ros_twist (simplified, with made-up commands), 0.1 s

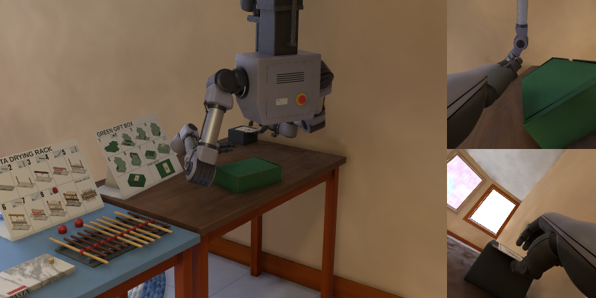R 722 -319 888, 75 36 -55, 52 19 83, 29, tips 15 25 124, 22 69 125, 5 69 125, -11 40 66, -27 38 60. L 257 117 889, 2 -50 -86, -14 85 -50, 29, tips 55 -104 74, 30 -143 97, 5 -153 102, -20 -144 97, -44 -122 85. Base. Camera -2007 1299 1707, 85 -45 -28, -47 -88 0

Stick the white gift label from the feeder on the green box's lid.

right_twist: {linear: {x: -0.009, y: -0.006, z: 0.005}, angular: {x: 0.00, y: 0.00, z: 0.00}}
right_gripper: {position: 0.022}
right_thumb: {thumb_x: 0.001, thumb_y: 0.016, thumb_z: 0.000}
right_index: {index_x: -0.001, index_y: -0.015, index_z: 0.000}
right_middle: {middle_x: 0.000, middle_y: -0.015, middle_z: 0.000}
right_ring: {ring_x: 0.000, ring_y: 0.000, ring_z: 0.000}
right_little: {little_x: 0.000, little_y: 0.000, little_z: 0.000}
left_twist: {linear: {x: 0.000, y: 0.000, z: 0.000}, angular: {x: 0.00, y: 0.00, z: 0.00}}
left_gripper: {position: 0.030}
left_thumb: {thumb_x: 0.000, thumb_y: 0.000, thumb_z: 0.000}
left_index: {index_x: 0.000, index_y: 0.000, index_z: 0.000}
left_middle: {middle_x: 0.000, middle_y: 0.000, middle_z: 0.000}
left_ring: {ring_x: 0.000, ring_y: 0.000, ring_z: 0.000}
left_little: {little_x: 0.000, little_y: 0.000, little_z: 0.000}
cmd_vel: {linear: {x: 0.000, y: 0.000}, angular: {z: 0.00}}
